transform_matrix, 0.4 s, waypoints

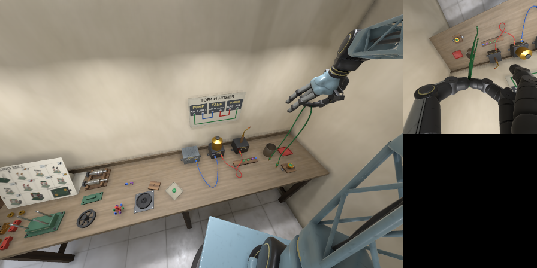R 710 -147 1445, 26 -6 -96, -8 99 -8, 0, tips 0 -12 159, 30 95 176, 0 8 161, -30 94 176. Base. Head 15 45. Camera 19 225 1814, 68 19 -71, 27 -96 0
matrix: -0.962 -0.079 0.260 0.710 -0.098 0.993 -0.060 -0.147 -0.254 -0.083 -0.964 1.445; gripper: 0.000; thumb: 0.000 -0.012 0.159; index: 0.030 0.095 0.176; middle: 0.000 0.008 0.161; ring: -0.030 0.094 0.176
base: 0.000 0.000 0.000
head: 0.268 0.784

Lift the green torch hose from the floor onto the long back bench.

matrix: -0.962 -0.079 0.260 0.710 -0.098 0.993 -0.060 -0.147 -0.253 -0.084 -0.964 1.445; thumb: 0.000 0.000 0.151; index: 0.030 0.094 0.176; middle: 0.000 -0.013 0.147
